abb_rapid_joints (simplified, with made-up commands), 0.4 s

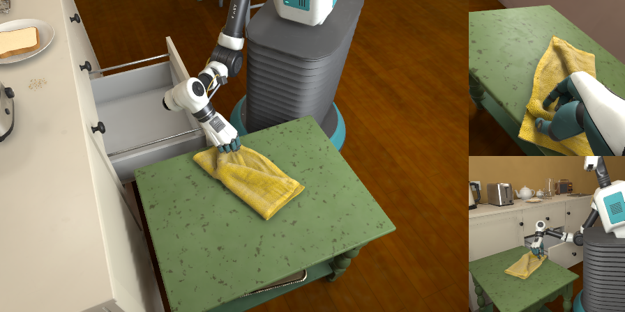R joints 41 1 87 -139 102 123, 512 -23 554, -21 8 -97, 32 95 1, 11, tips 15 29 124, 15 67 126, 7 44 75, -10 40 66, -22 39 59. Torso joints 85. Camera 1096 311 1383, -53 -29 -80, -48 88 0
MoveAbsJ [41.1,1.0,87.1,-138.7,101.8,123.2], v10, fine, tool0;
g_MoveTo 11.3;
Set_thumb [15.5,28.8,124.4];
Set_index [15.1,66.8,125.7];
Set_middle [6.6,43.5,74.7];
Set_ring [-9.9,40.0,65.8];
Set_little [-21.7,39.3,59.3];
Set_torso [84.9];

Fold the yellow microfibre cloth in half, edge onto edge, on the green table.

MoveAbsJ [41.0,1.0,87.1,-138.8,101.8,123.2], v10, fine, tool0;
g_MoveTo 1.1;
Set_thumb [14.8,35.0,124.4];
Set_index [16.2,57.3,125.9];
Set_middle [6.6,43.5,74.1];
Set_ring [-9.9,39.8,65.9];
Set_little [-21.0,38.8,58.8];
